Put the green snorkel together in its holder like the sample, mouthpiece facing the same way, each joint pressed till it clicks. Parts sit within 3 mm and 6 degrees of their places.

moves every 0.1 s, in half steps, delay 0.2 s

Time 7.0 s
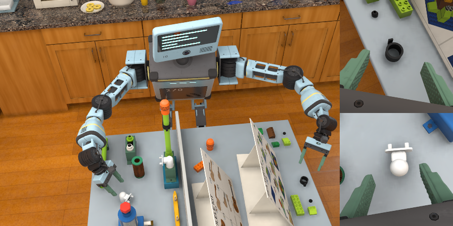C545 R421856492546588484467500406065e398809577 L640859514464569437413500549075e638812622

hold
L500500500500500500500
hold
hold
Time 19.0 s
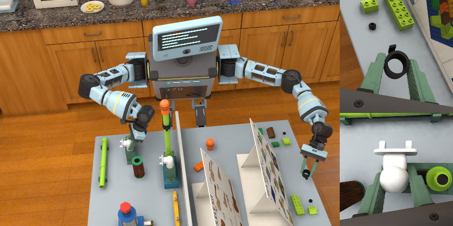C545 R428855552454588486471500596032e385788591 L635861506464568436413500549032e634813614

hold
R500500500500500500500
R500496500 L500500500
R510480502
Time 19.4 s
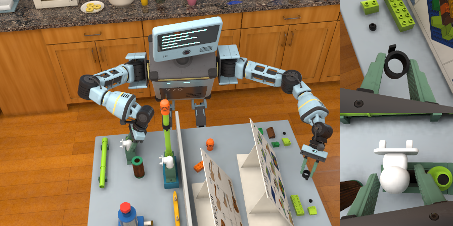C545 R428855552455588487471500596051e385788591 L635861505464568436413500549032e634813614

R520462504500500500505
R525450507
R523446509500498498500e513468507
R509450506501490496500
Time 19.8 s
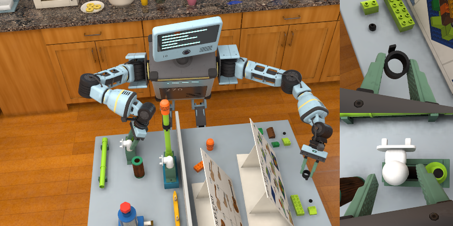C545 R432846553455588487471500596056e387785591 L635861505464568436413500549032e634813614

R489460502501484494500
R467472500504478491500
R456482497504474489500
R454486497504474491500
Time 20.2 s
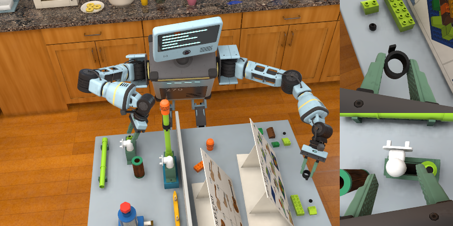C545 R430839553460590483461500592056e382782597 L635861505464568436413500549032e634814614

R458488498504474491500
R462492496506474491500
R464496497506474491500
R465500499508472491500
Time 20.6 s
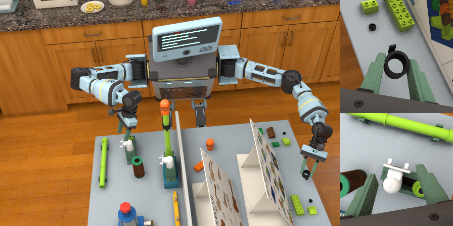C545 R420836552471594480443500582056e371787606 L635861505464568436413500549032e634814614

R467502500508470491500e469532531
R469504500508470489500e474532527
R469506500510470490500
R471508500512468490500
